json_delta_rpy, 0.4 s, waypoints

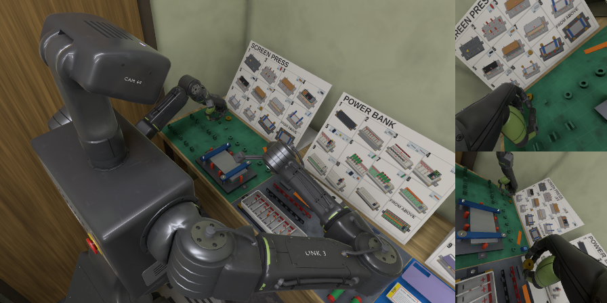R 466 -47 138, 17 -1 -98, 76 64 13, 18, tips 15 30 124, 24 63 125, 6 63 125, -10 43 56, -22 42 51. L 567 330 45, 0 1 -100, -99 14 0, 4, tips 18 -32 106, 19 -60 108, 6 -44 67, -10 -40 60, -21 -40 54. Base. Camera -83 -402 862, 49 50 -72, 72 -69 1

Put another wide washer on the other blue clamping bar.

{"right": {"position": {"x": 0.4, "y": -0.3, "z": 0.0}, "grip": 0.04, "thumb": {"thumb_x": 1.3, "thumb_y": 10.1, "thumb_z": -2.4}, "index": {"index_x": -0.9, "index_y": -4.6, "index_z": -1.3}, "middle": {"middle_x": 0.4, "middle_y": -5.1, "middle_z": -2.1}, "ring": {"ring_x": -0.2, "ring_y": -0.6, "ring_z": -0.1}, "little": {"little_x": 0.7, "little_y": -0.8, "little_z": 0.4}}, "left": {"position": {"x": -40.3, "y": -85.9, "z": 20.0}, "rotation": {"roll": -0.3, "pitch": 0.4, "yaw": -4.3}, "grip": 0.01, "thumb": {"thumb_x": 0.9, "thumb_y": -3.0, "thumb_z": -1.8}, "index": {"index_x": 0.6, "index_y": 5.2, "index_z": -1.8}, "middle": {"middle_x": 0.0, "middle_y": 0.0, "middle_z": -0.4}, "ring": {"ring_x": 0.0, "ring_y": -1.5, "ring_z": -0.6}, "little": {"little_x": 0.3, "little_y": -0.2, "little_z": -0.3}}, "base": {"forward": 0.0, "left": -0.5, "turn_left": 0.0}}
